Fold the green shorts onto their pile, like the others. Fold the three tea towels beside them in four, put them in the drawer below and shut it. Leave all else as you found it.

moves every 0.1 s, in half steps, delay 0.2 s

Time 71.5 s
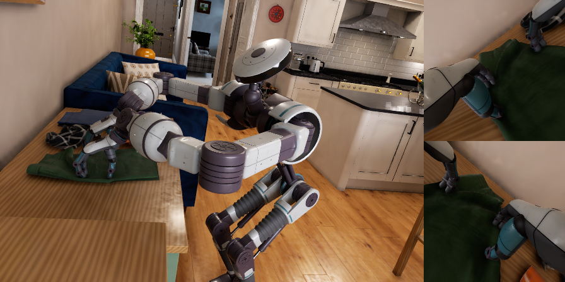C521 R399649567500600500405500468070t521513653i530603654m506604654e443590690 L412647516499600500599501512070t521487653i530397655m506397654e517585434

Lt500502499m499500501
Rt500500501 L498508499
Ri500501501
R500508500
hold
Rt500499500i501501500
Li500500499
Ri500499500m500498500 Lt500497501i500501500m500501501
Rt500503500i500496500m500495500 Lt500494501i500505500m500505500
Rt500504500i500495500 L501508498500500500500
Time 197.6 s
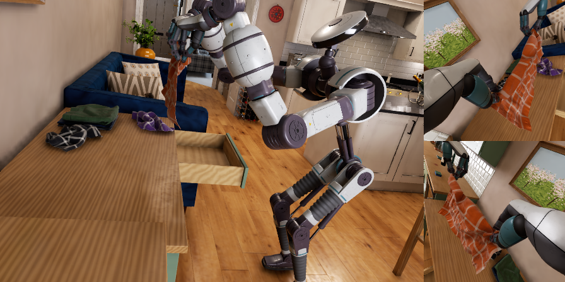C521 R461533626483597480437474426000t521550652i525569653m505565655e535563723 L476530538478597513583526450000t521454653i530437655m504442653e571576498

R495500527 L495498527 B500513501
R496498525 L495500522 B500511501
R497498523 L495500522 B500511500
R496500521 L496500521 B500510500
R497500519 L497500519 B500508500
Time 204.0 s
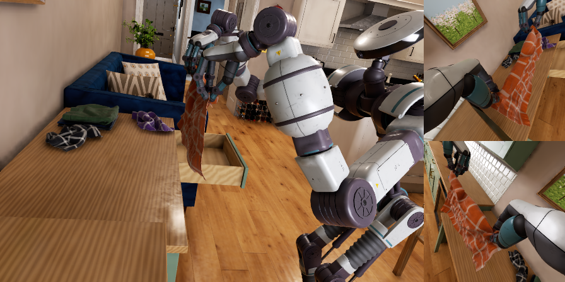C521 R492551556488598487436482425000t521550652i525569653m505565655e559574656 L507549467484598509585518450000t521454653i530437655m504442653e593590413

R523566503506500492500 L521566502497500492500
R515568501505500494500 L517566502497500492500
R511570501504500496500 L513570502496500494500
R511570501504500496500 L511572501495502493500
R510572503507500495500 L511572501496502494500
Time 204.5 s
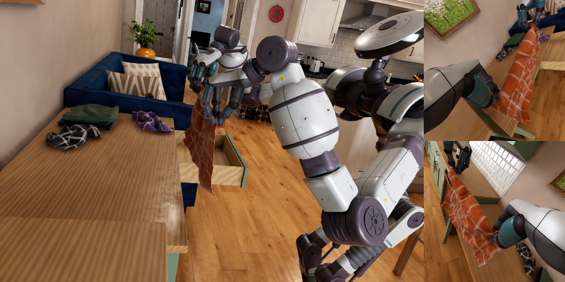C521 R497567557492599491435488425000t521550652i525569653m505565655e564582661 L512565467490599506586512450000t521454653i530437655m504442653e602600410

R508574502507500495500e520520514 L511572501496500494500
R508576502504500496500 L509576500496500494500
R506576501504500496500 L508576502496500494500e530538502
R506580501504500496500 L507580504496500494500
R504580502504500496500 L504580502496500494500
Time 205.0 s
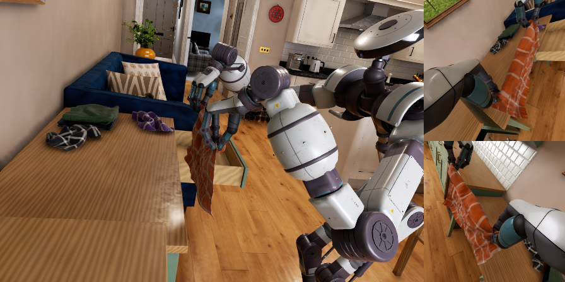C521 R500589557497600496435495424000t521550652i525569653m505565655e569588664 L515587467496600503586505449000t521454653i530437655m504442653e610609410

R501574503504500496500 L502572501496500494500
R500564500504500497500 L502564501
R500550500503500499500 L502550501499500497500
R500536500503500499500 L500534500499500497500
R500518500 L500516500
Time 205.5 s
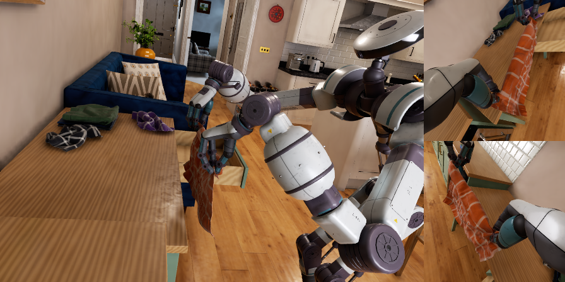C521 R500605558500600499435499424000t521550652i525569653m505565655e574595665 L515603467500600501586501449000t521454653i530437655m504442653e617616410

L500506500
hold
hold
hold
hold
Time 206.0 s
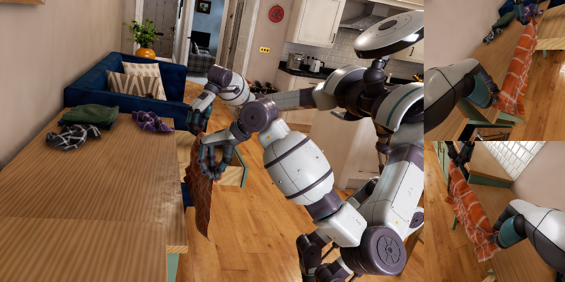C521 R500607558500600500435500424000t521550652i525569653m505565655e574596665 L515605467500600500586500449000t521454653i530437655m504442653e618617410

hold
hold
hold
hold
hold
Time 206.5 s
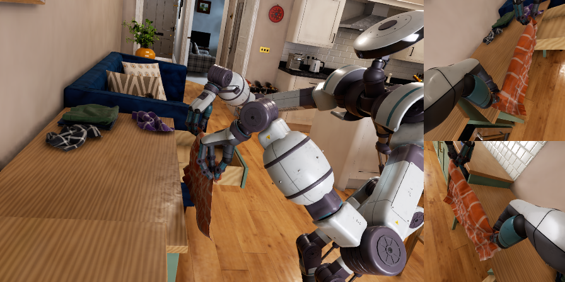C521 R500607558500600500435500424000t521550652i525569653m505565655e574596665 L515605467500600500586500449000t521454653i530437655m504442653e618617410

hold
hold
hold
hold
hold
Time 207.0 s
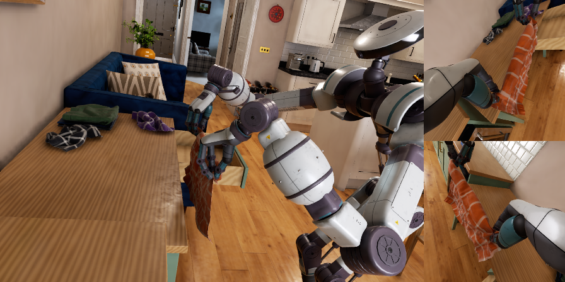C521 R500607558500600500435500424000t521550652i525569653m505565655e574596665 L515605467500600500586500449000t521454653i530437655m504442653e618617410

hold
hold
hold
hold
hold
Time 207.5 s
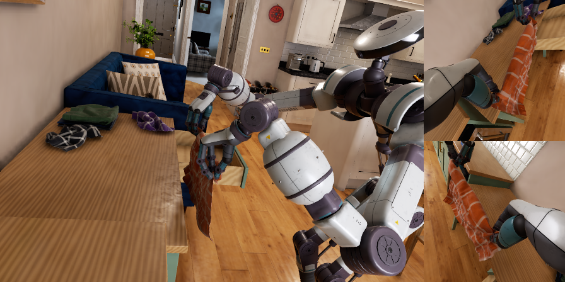C521 R500607558500600500435500424000t521550652i525569653m505565655e574596665 L515605467500600500586500449000t521454653i530437655m504442653e618617410

B504499500
B514498500
B528498500
B541497500
B551496500
B558495500
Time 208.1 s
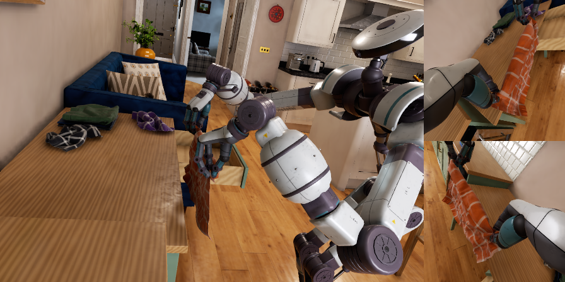C521 R494606557499600500435499424000t521550652i525569653m505565655e564596665 L509604467500600500586501449000t521454653i530437655m504442653e608617409

B563495500
B565495500
B565495500
B561496500
B554496500
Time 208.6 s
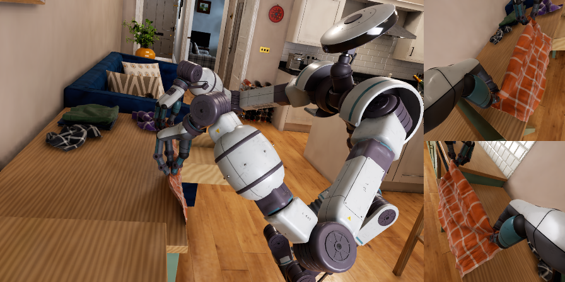C521 R461607554500600500435500424000t521550652i525569653m505565655e531596662 L476605464500600500586500449000t521454653i530437655m504442653e575617406

B544496500
R508494502 B533497500
L508494502499500502500 B521499500
hold
hold
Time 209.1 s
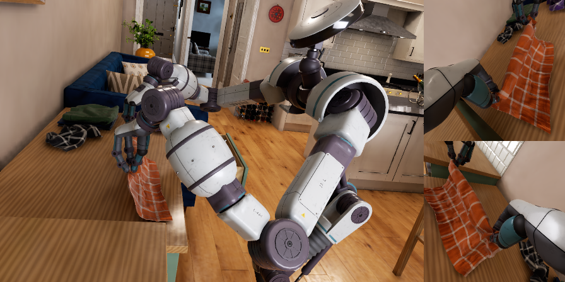C521 R436608552500600500435500424000t521550652i525569653m505565655e510596660 L451606462501600500586500449000t521454653i530437655m504442653e553617404

hold
hold
hold
hold
hold
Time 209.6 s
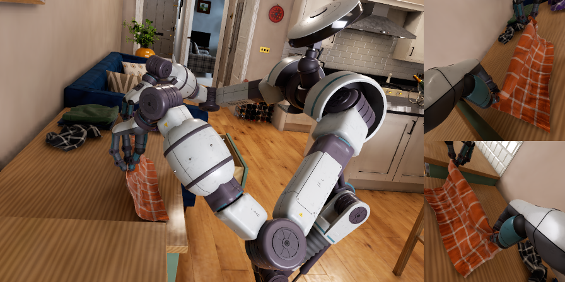C521 R437607552500600500435500424000t521550652i525569653m505565655e510596660 L451605462500600500586500449000t521454653i530437655m504442653e554617404

hold
hold
hold
hold
Le504486484
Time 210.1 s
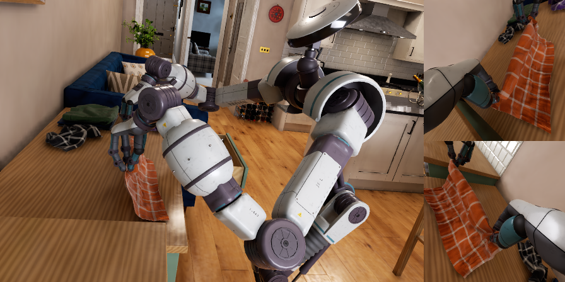C521 R436607552500600500435500424000t521550652i525569653m505565655e510596659 L451605462500600500586500449000t521454653i530437655m504442653e554617404

Le510462462
Le515444447
Le516438445
L500500500e514438449
Le514436454
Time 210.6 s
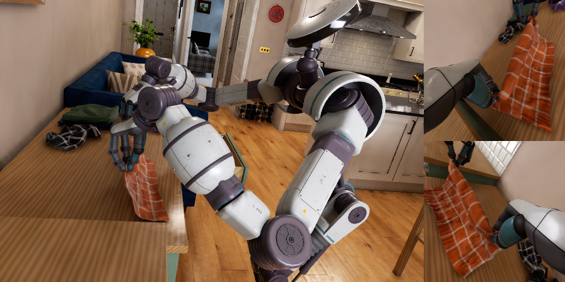C521 R436607552500600500435500424000t521550652i525569653m505565655e510596659 L451605462500600500586500449000t521454653i530437655m504442653e556607395

Le514436458
Le513436462
Le511438465
Le509448473
hold
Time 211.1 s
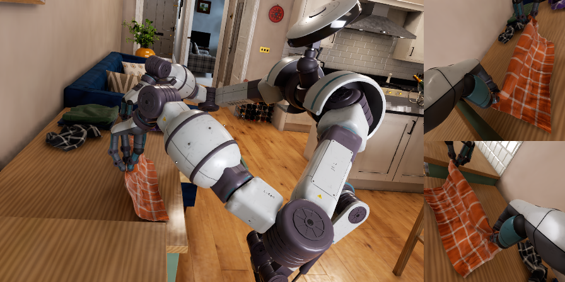C521 R436607552500600500435500424000t521550652i525569653m505565655e510596659 L451605462500600500586500449000t521454653i530437655m504442653e559590385

hold
hold
hold
hold
hold
R496504500 L494502499
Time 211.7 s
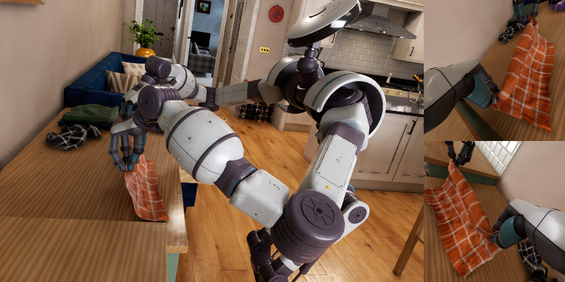C521 R436607552500600500435500424000t521550652i525569653m505565655e510596659 L451605462500600500586500449000t521454653i530437655m504442653e559587383

R489508499 L485508499500498500500
R480514499 L472514497
R474518498 L463518497500496500500
R470522498 L455522495
R467526499 L453526496500496500500
R465530498 L451528495499496502500
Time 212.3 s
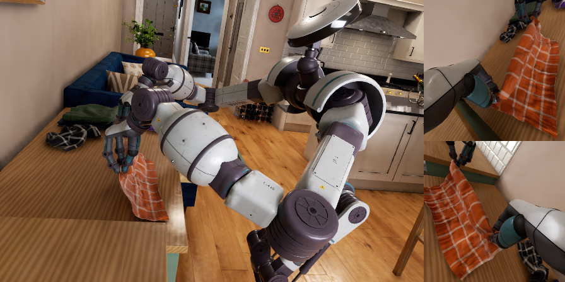C521 R432610552500600500435500424000t521550652i525569653m505565655e509597657 L445608461500600500587500451000t521454653i530437655m504442653e555589386

R466530496 L453528496499494502500
R466530496 L454530495
R466530496 L453530496500496500500
R466532496 L454532495499496502500e475506519
R466532496 L455532495499496502500
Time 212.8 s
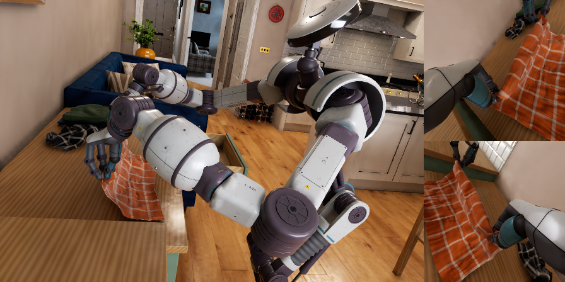C521 R423618551500600500435500424000t521550652i525569653m505565655e507600653 L432615460500600501589500454000t521454653i530437655m504442653e548593392

R466534496 L458534495
R469534495 L457534496
R469536495 L458536495
R469538495 L458536495
R469540495 L458538495
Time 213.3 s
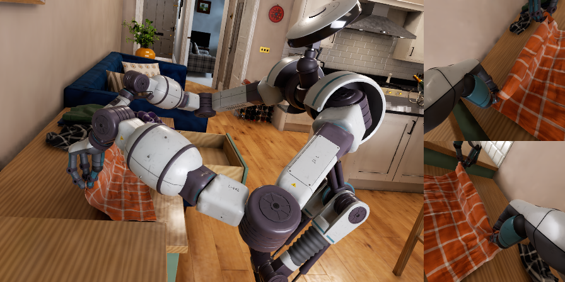C521 R413628550500600500435500424000t521550652i525569653m505565655e505603648 L419625458500600501590500456000t521454653i530437655m504442653e542595398

R469540495 L460540495
R469540495 L463542497
R469540495 L466542496
R472540497 L470540496
R477536497 L476536499
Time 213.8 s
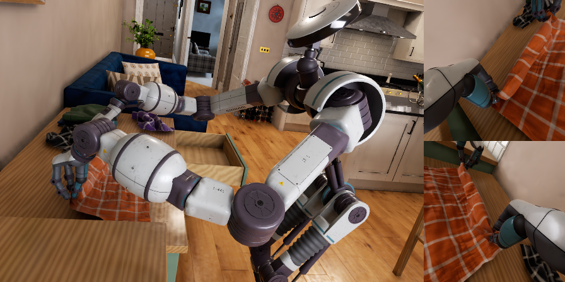C521 R406637548501600500435500424000t521550652i525569653m505565655e503606642 L410635457500600500590500456000t521454653i530437655m504442653e536598405

R481528497 L482528500
R487518500 L489520499
R494508499 L496510500
L499504502
hold
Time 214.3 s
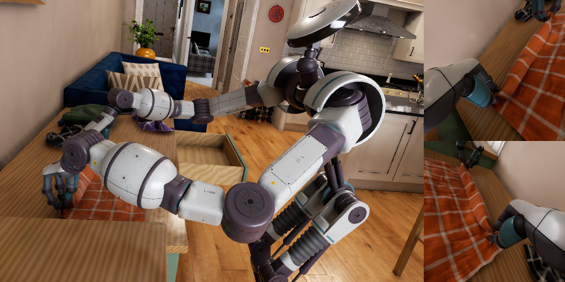C521 R401645548500600500435500424000t521550652i525569653m505565655e502608639 L404642457500600500590500456000t521454653i530437655m504442653e534600408

hold
Rt505533484m502487493 Lt505464484m503509495
Rt503520491i504487495m501496496 Lt504476490i499514493m502501497
Rt501495499i504506500m500513500 Lt501501498i500490500m501482502
Rt500477501i503520501m500520500 Lt500519500i500475499m500473502
Rt499473501i502522501m500518499 Lt501524501i500476500m501477501
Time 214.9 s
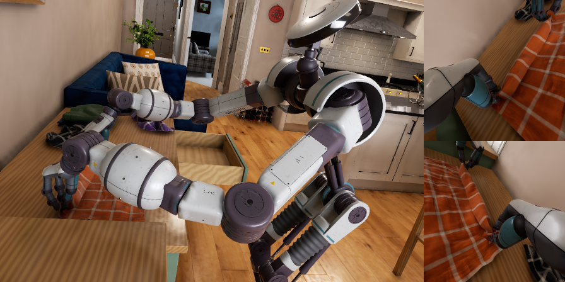C521 R401645548500600500435500424000t522550652i528569654m506566654e503608639 L404643457500600500590500456000t521453653i530436655m505439653e534600408

Ri501517501m500517500 Lt500521502i500479500m501482500
Rt500492500i501506500m500509500 Lt500509501i500492500m500492500
Ri500501500m500505501 Lt500502500i500498500
Ri500499500 Lm500499500
Lt500499500
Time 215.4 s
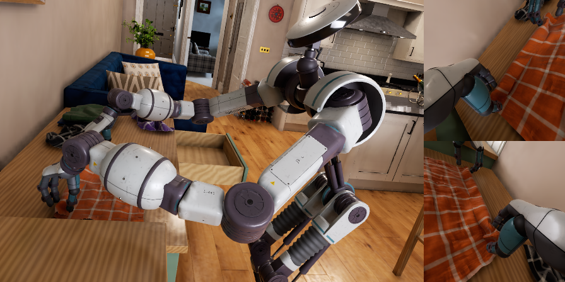C521 R401645548500600500435500424046t522525653i530592654m506591654e503608639 L404643457500600500590500456046t521476654i530409655m506410655e534600408

hold
R499500502
L499498497
R497498501
hold
L498500499
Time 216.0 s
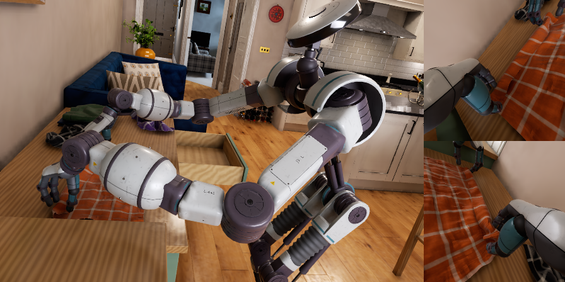C521 R400645548500600500435500424046t522525653i530591654m506591655e502608639 L404642457500600500590500456045t522475653i530409655m506409655e534600408

R500498500 L498498499498498499500
R499498502
L500498500500500500500
R497500501
L499500497
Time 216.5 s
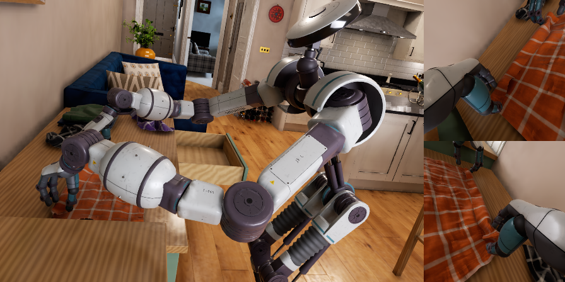C521 R400644548500600500435500424046t522525653i530591654m506591655e502607638 L404642457500600500590500457045t522475653i530409655m506409655e534600408

L498500499
hold
hold
hold
hold
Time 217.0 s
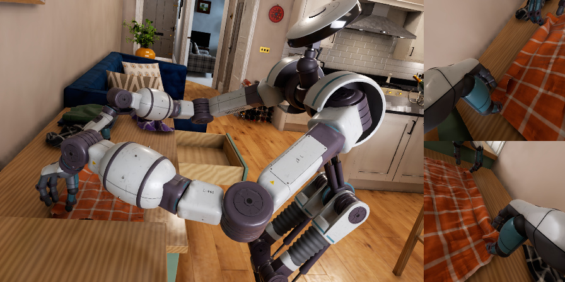C521 R400644548500600500435500424046t522525653i530591654m506591655e502607638 L404642456500600500590500457045t522475653i530409655m506409655e534600408

R500480500500502500500e496488507 L501484498500498500500e498486495
R500460500500506500500 L499466497500494500500
R502434501499508502500 L498444499500492500500
R504428502500510500500 L502438501500490500500
R502432501500516500500 L502442501500486500500
R504450500500522500500 L505456503500482500500
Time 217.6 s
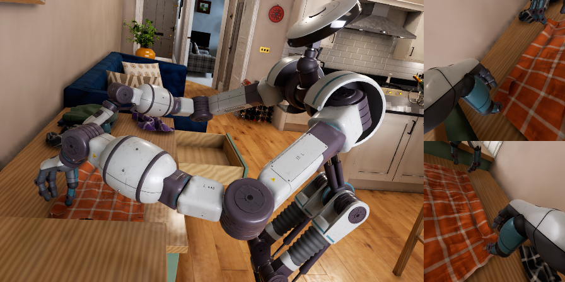C521 R400635548499600500432499427046t522525653i530591654m506591655e500603640 L404634456500600500592500461045t522475653i530409655m506409655e533596407

R515468496500526500500 L520472505500476500500
R528476494500530500500 L535476511500474500500
R546484489501532498500 L554482518498474499500
R556486486500532500500 L564484523498474499500e529504474
R558492487500530500500e512510511 L571490524501476498500e533504474
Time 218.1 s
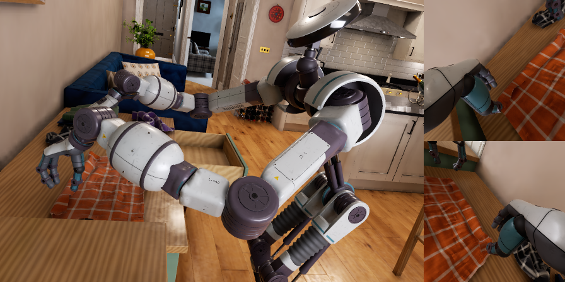C521 R405624547500600500415500447046t522525653i530591654m506591655e501602642 L411624459500600500598500482045t522475653i530409655m506409655e536595403

R555498488501526498500e511508510 L568496525501480498500
R543498490501520498500 L555498521501486498500
R533502492501512498500 L539502515499490497500
R518500496501506498500 L521500506
L507500504
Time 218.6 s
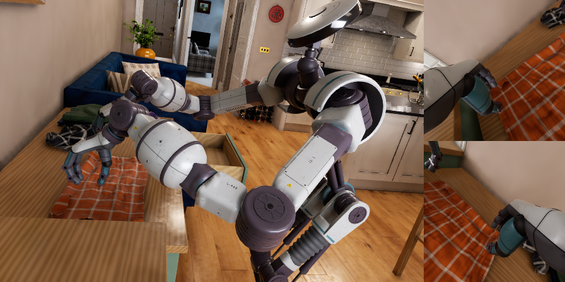C521 R418622545499600500406499466046t522525653i530591654m506591655e504605644 L426622464500600500600500498045t522475653i530409655m506409655e543597398

L500502500500500500500
hold
hold
R496508503498500504500 L495504502501500503500
R494516504497500510500 L491512504500500509500
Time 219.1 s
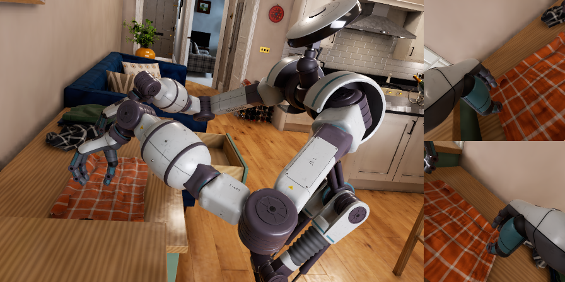C521 R419622544500600500406500467046t522525653i530591654m506591655e504605644 L427623464500600500600500499045t522475653i530409655m506409655e544597397

R487526507495500513500 L485524508499500515500
R485532508493502519500 L480532512499498520500
R482544509491502522500 L474542516500498522500
R479550510491502527500 L471546517500498527500
R478552513491502527500 L470546516501498530500
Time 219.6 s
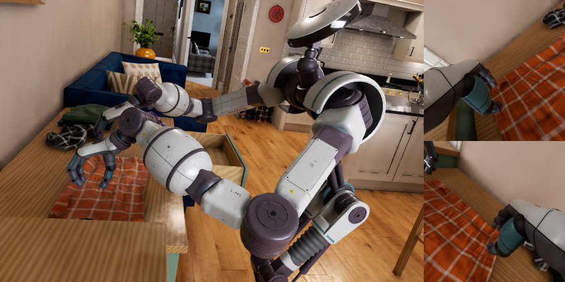C521 R416628545489599496406488468046t522525653i530591654m506591655e510611648 L423628466489599500599511500045t522475653i530409655m506409655e546603399

R478550513491502527500 L470546514501498530500e521544515
R479546510492502525500 L473542513500498527500e518542518
R483542507493502523500 L476538512499498524500e517540520
R487532507494502517500 L481528511499498520500
R493522505495500513500 L487520507500500513500
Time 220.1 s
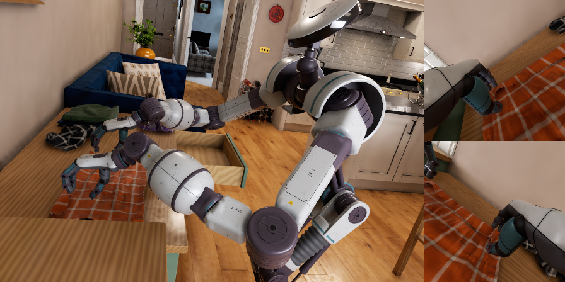C521 R409641548465593489411463472045t522525653i530591654m506591655e522620651 L414640471464593499593536502045t522475653i530409655m506409655e551614403

R496510503 L494512504
hold
hold
hold
R494502499 L494500499499498502500
